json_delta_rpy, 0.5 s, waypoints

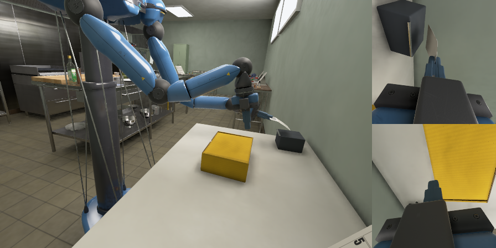R 647 -1 175, 24 0 -97, -97 1 -24, 0. L 742 295 148, 97 -19 -17, 17 1 98, 0. Base. Camera 668 -729 400, -34 88 -32, 92 38 5

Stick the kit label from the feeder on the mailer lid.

{"right": {"position": {"x": -0.1, "y": 0.0, "z": 0.0}}, "left": {"position": {"x": -101.5, "y": -167.4, "z": 25.0}, "rotation": {"roll": 0.0, "pitch": 3.0, "yaw": -2.9}}, "base": {"forward": 0.2, "left": 0.0, "turn_left": 0.0}}
